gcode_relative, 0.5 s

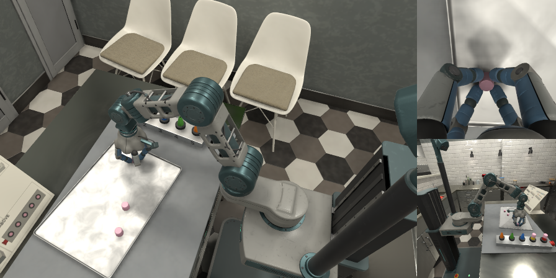R 615 -46 39, 0 0 -100, 79 61 0, 22, tips 0 -19 158, 19 0 158, 0 22 158, -22 0 158. Base. Camera 228 496 993, 13 -59 -79, -96 -28 5

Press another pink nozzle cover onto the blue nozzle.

G91 G1 X-0.7 Y-4.8 Z48.1 A0.0 B0.0 C0.0 S3.0
M100 (thumb) 0.0 23.4 -12.4
M100 (index) -28.2 0.0 -20.7
M100 (middle) 0.0 -34.5 -21.1
M100 (ring) 30.4 0.0 -20.4
